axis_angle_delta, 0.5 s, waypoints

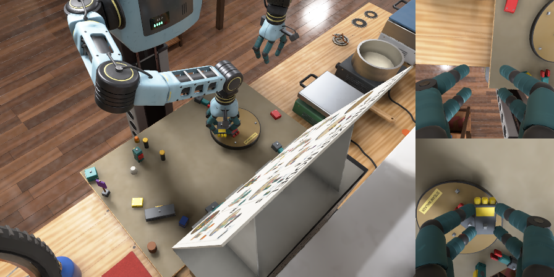R 410 -35 942, 0 -1 -100, -66 -75 1, 23, tips 19 -19 130, 19 20 131, -19 20 131, -19 -19 130. L 342 239 1045, 0 0 -100, 4 -100 0, 39, tips 18 27 131, 19 -28 131, -19 -27 131, -19 27 131. Base. Camera 853 -526 1796, -42 40 -81, 67 74 2

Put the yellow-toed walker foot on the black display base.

right position: 0.2 8.5 -1.0; rotation: 0.01 0.00 1.00 40.1; gripper: 0.8; thumb: 0.0 2.4 -1.1; index: 0.0 -3.8 -2.2; middle: 0.0 -3.7 -2.2; ring: 0.0 3.6 -2.2
left position: 0.1 -0.1 0.0; rotation: -0.66 0.69 0.30 0.3; gripper: 3.9; index: 0.0 0.0 0.0; middle: 0.0 0.0 0.0; ring: 0.0 0.0 0.0
base: 0.0 0.0 0.0
